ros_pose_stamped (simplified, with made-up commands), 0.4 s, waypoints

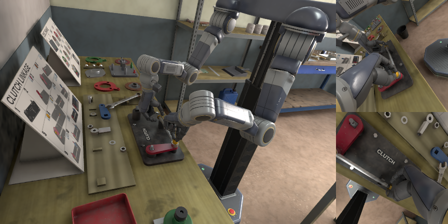R 439 -2 43, -69 1 -72, 72 -1 -69, 13, tips 15 27 125, 15 67 125, 7 43 74, -10 40 66, -22 39 59. L 434 183 71, 0 -2 -100, 2 100 -2, 0, tips 15 -41 123, 24 -55 126, 6 -54 122, -10 -41 60, -22 -41 54. Base. Camera 743 694 527, -38 -77 -51, -92 36 15
right_pose: {position: {x: 0.4390, y: -0.0016, z: 0.0426}, orientation: {x: -0.661, y: -0.650, z: 0.262, w: 0.268}}
right_gripper: {position: 0.0134}
right_thumb: {thumb_x: 0.0153, thumb_y: 0.0268, thumb_z: 0.1246}
right_index: {index_x: 0.0153, index_y: 0.0672, index_z: 0.1252}
right_middle: {middle_x: 0.0067, middle_y: 0.0433, middle_z: 0.0738}
right_ring: {ring_x: -0.0095, ring_y: 0.0400, ring_z: 0.0655}
right_little: {little_x: -0.0217, little_y: 0.0393, little_z: 0.0589}
left_pose: {position: {x: 0.4338, y: 0.1832, z: 0.0708}, orientation: {x: 0.010, y: 1.000, z: -0.012, w: 0.002}}
left_gripper: {position: 0.0000}
left_thumb: {thumb_x: 0.0148, thumb_y: -0.0414, thumb_z: 0.1226}
left_index: {index_x: 0.0241, index_y: -0.0554, index_z: 0.1258}
left_middle: {middle_x: 0.0057, middle_y: -0.0536, middle_z: 0.1217}
left_ring: {ring_x: -0.0100, ring_y: -0.0412, ring_z: 0.0600}
left_little: {little_x: -0.0218, little_y: -0.0407, little_z: 0.0540}
base: {forward: 0.0000, left: 0.0000, turn_left: 0.000}

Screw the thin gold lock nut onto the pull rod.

right_pose: {position: {x: 0.4373, y: -0.0016, z: 0.0434}, orientation: {x: -0.702, y: -0.690, z: 0.125, w: 0.128}}
right_thumb: {thumb_x: 0.0153, thumb_y: 0.0270, thumb_z: 0.1249}
right_index: {index_x: 0.0150, index_y: 0.0669, index_z: 0.1255}
right_middle: {middle_x: 0.0066, middle_y: 0.0434, middle_z: 0.0741}
right_ring: {ring_x: -0.0096, ring_y: 0.0403, ring_z: 0.0653}
right_little: {little_x: -0.0217, little_y: 0.0393, little_z: 0.0596}
left_pose: {position: {x: 0.4347, y: 0.1842, z: 0.0628}, orientation: {x: 0.009, y: 1.000, z: -0.011, w: 0.000}}
left_gripper: {position: 0.0003}
left_thumb: {thumb_x: 0.0161, thumb_y: -0.0438, thumb_z: 0.1224}
left_index: {index_x: 0.0231, index_y: -0.0510, index_z: 0.1243}
left_middle: {middle_x: 0.0061, middle_y: -0.0562, middle_z: 0.1246}
left_ring: {ring_x: -0.0101, ring_y: -0.0412, ring_z: 0.0602}
left_little: {little_x: -0.0214, little_y: -0.0408, little_z: 0.0540}
base: {forward: -0.0001, left: 0.0001, turn_left: 0.000}
